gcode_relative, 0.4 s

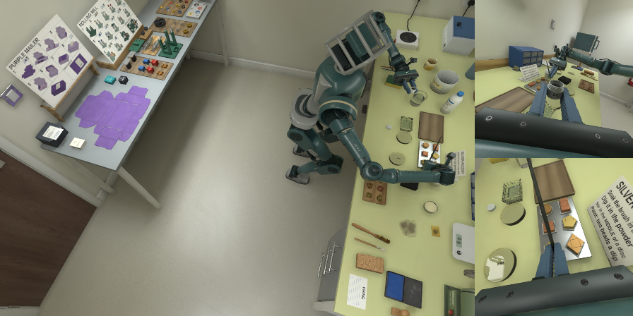R 555 -248 853, 0 71 -70, 100 0 0, 4. L 401 85 975, 43 -90 -6, -90 -43 0, 24. Base. Camera -57 -1132 2184, -22 42 -88, 94 32 -8

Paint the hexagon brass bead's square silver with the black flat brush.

T1 G91 G1 X-10.6 Y-0.1 Z-3.2 A0.0 B0.0 C0.0 S0.0
T2 G91 G1 X0.0 Y0.0 Z0.0 A0.0 B0.0 C0.0 S0.1
